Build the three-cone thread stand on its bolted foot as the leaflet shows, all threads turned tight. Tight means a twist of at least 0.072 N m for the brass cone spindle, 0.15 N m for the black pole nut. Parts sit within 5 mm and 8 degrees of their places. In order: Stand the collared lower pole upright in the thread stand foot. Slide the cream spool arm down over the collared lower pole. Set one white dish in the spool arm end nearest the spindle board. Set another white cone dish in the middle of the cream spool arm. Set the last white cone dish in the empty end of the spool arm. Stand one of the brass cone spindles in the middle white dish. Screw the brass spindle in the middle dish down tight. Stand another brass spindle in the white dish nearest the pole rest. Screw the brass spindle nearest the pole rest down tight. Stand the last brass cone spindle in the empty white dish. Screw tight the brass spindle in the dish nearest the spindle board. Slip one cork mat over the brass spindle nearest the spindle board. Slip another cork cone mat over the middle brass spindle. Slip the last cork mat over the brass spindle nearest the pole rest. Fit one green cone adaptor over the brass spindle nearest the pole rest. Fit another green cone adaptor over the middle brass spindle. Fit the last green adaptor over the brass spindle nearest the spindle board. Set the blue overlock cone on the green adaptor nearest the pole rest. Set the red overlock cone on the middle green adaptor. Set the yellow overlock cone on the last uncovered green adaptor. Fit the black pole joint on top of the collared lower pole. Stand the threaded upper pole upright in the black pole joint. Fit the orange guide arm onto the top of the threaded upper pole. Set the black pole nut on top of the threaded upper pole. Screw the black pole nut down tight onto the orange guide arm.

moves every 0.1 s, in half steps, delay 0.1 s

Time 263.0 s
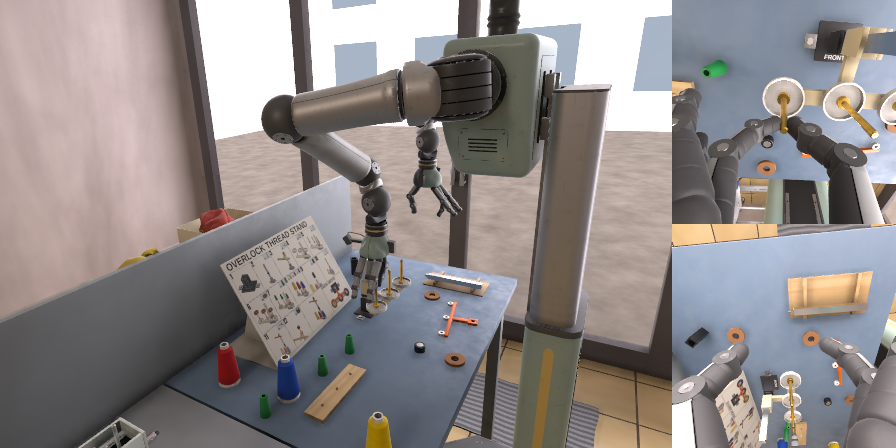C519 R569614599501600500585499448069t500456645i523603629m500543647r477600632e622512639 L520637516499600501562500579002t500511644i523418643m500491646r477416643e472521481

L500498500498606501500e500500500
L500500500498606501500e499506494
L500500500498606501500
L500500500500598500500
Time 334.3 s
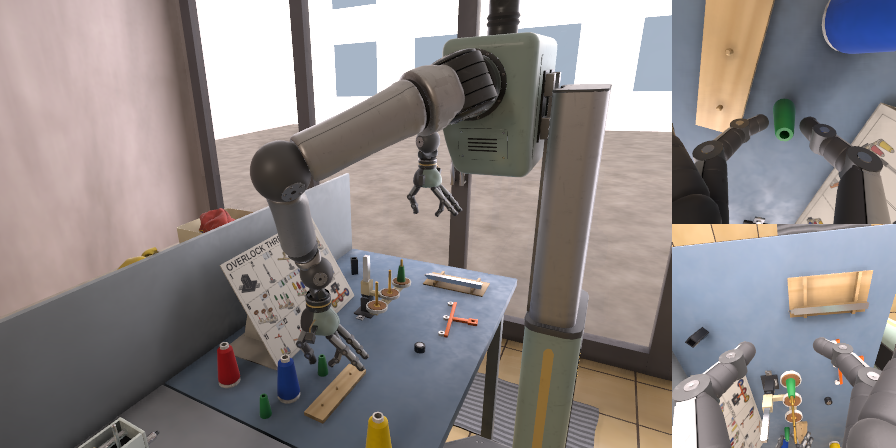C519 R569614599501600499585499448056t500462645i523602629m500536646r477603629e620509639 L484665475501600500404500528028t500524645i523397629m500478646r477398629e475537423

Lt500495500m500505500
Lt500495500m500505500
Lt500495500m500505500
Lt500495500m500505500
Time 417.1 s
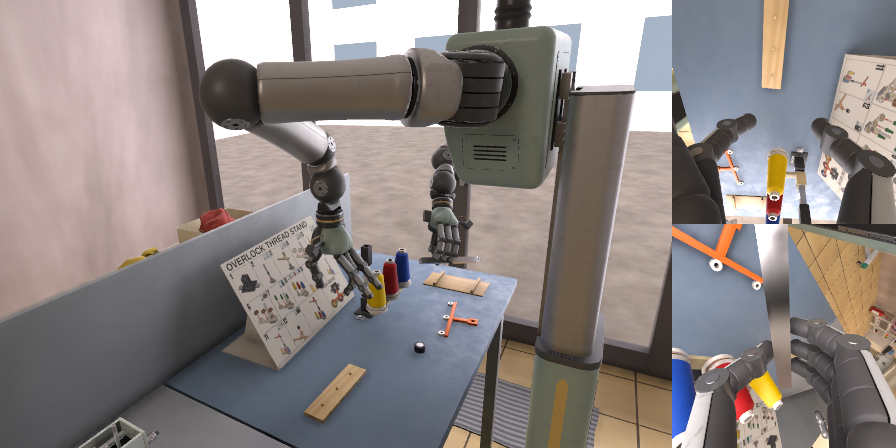C519 R566626530486574435532441426010t500484644i523512646m500512646r477511647e628529610 L493614471501600499415501552054t500537645i523398629m500465647r477397629e462506415

hold
hold
R492490495493512493500
R483482492486526485500
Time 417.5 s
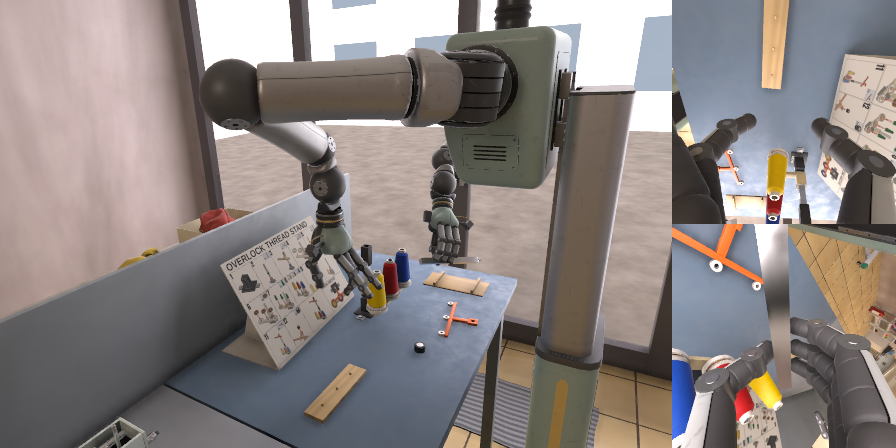C519 R566626530486574434531440426010t500484644i523512646m500512646r477511647e628529610 L493614471501600499415501552054t500537645i523398629m500465647r477397629e462506415

R479480492485530483500
R477480493486530481500
R478480495485528479500
R479480496484528482500
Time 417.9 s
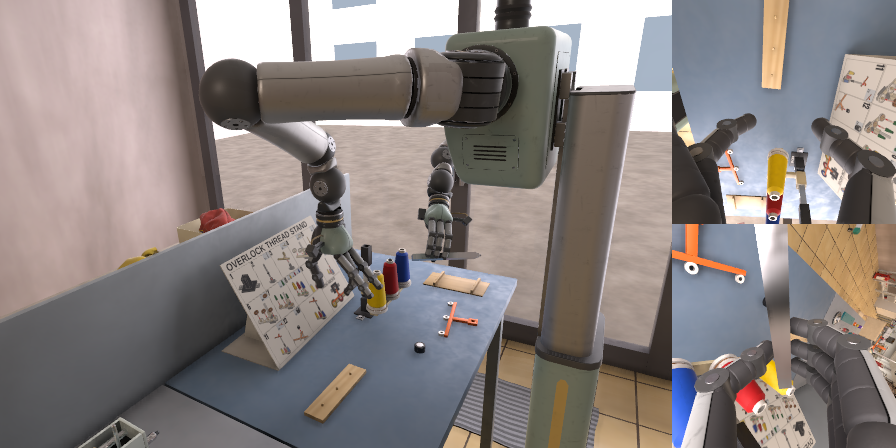C519 R561622528481569430506430429010t500484644i523512646m500512646r477511647e629529609 L493614471501600499415501552054t500537645i523398629m500465647r477397629e462506415

R477480497484528482500
R477480497483526480500
R476480499482526478500
R475480501482526478500
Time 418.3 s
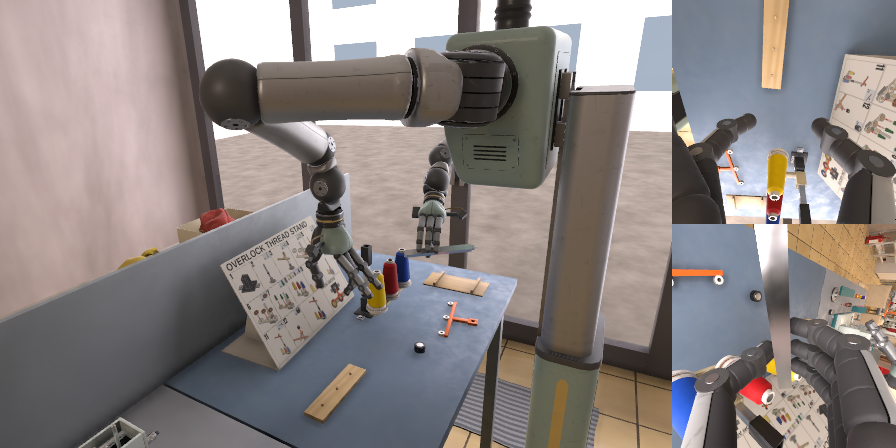C519 R556618528476563426481422440010t500484644i523512646m500512646r477511647e629529609 L493614471501600499415501552054t500537645i523398629m500465647r477397629e462506415

R476480503482524478500
R474480504480524479500
R473480505480524479500i500485493m500490496r500484493
R475480506481522477500
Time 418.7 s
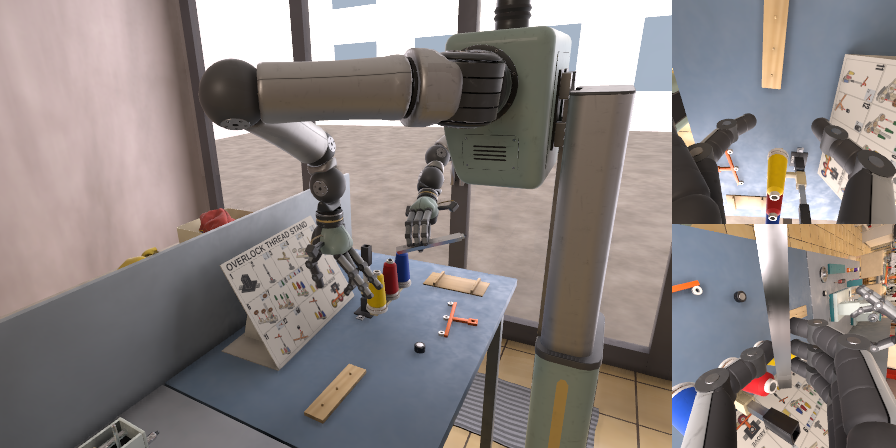C519 R550614529472556422458420457010t500484644i523512646m500512646r477511647e629529609 L493614471501600499415501552054t500537645i523398629m500465647r477397629e462506415

R474480507481522477500
R472480508479522478500e488498503
R473480510478520476500
R472480512478520476500
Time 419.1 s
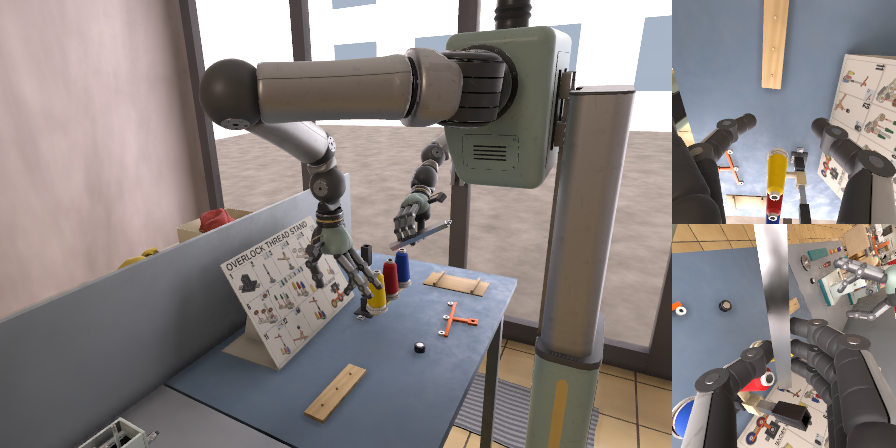C519 R544610531468550419438424478010t500484644i523512646m500512646r477511647e627529610 L493614471501600499415501552054t500537645i523398629m500465647r477397629e462506415

R472480512478520476500
R472482512478518476500
R471480513478518476500
R470480516478518476500
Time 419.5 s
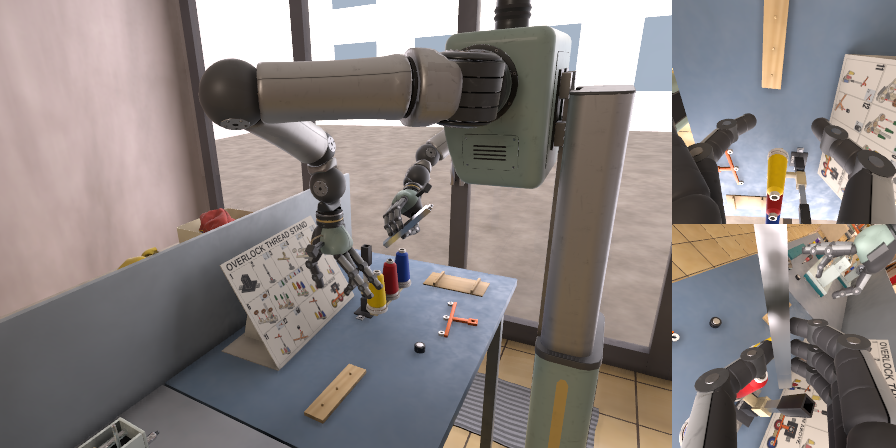C519 R537606534465542416423436499010t500484644i523512646m500512646r477511647e625530610 L493614471501600499415501552054t500537645i523398629m500465647r477397629e462506415

R470480516476518477500
R470482516476518477500
R472480515476518477500
R472480515475518475500
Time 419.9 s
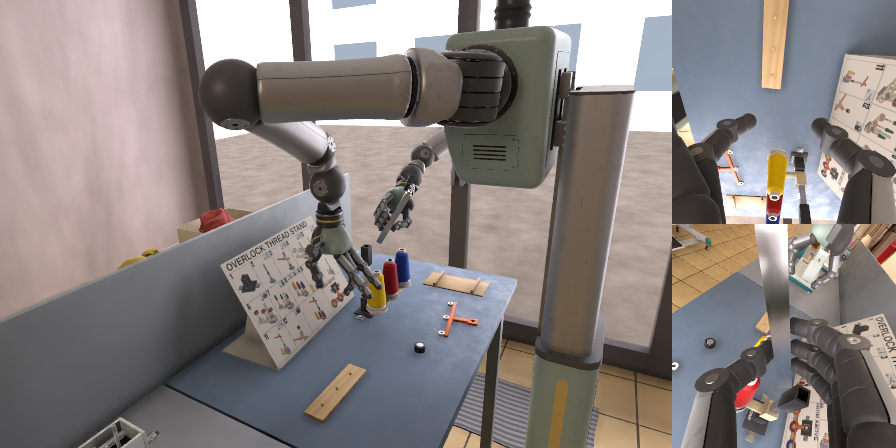C519 R530602538461534415414452520010t500484644i523512646m500512646r477511647e624532610 L493614471501600499415501552054t500537645i523398629m500465647r477397629e462506415

R472480515476516477500
R472482515478516476500
R470480516478518476500
R472480515476518477500
